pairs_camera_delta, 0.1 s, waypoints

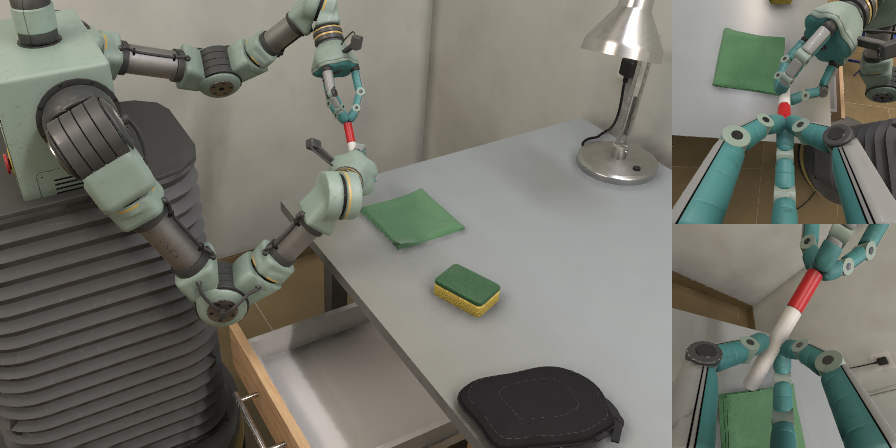R 48 -120 1439, 19 -31 93, 92 -27 -28, 7, tips 0 -24 146, 5 1 147, -5 1 147. L 20 -215 1461, 21 97 -11, -48 0 -88, 0, tips 0 9 147, 7 -2 147, -6 -2 147. Camera 1576, 0 -82 -58

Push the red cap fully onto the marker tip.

R: position x=-2 y=-7 z=+1 rotation rx=+1.0 ry=-0.1 rz=+0.1 grip=+23 thumb thumb_x=+0 thumb_y=+26 thumb_z=-13 index index_x=-34 index_y=-18 index_z=-33 middle middle_x=+34 middle_y=-17 middle_z=-32 | L: position x=+0 y=+13 z=-2 rotation rx=-0.1 ry=+0.0 rz=+0.3 grip=+1 thumb thumb_x=+0 thumb_y=-4 thumb_z=-1 index index_x=-7 index_y=+3 index_z=-3 middle middle_x=+6 middle_y=+3 middle_z=-3
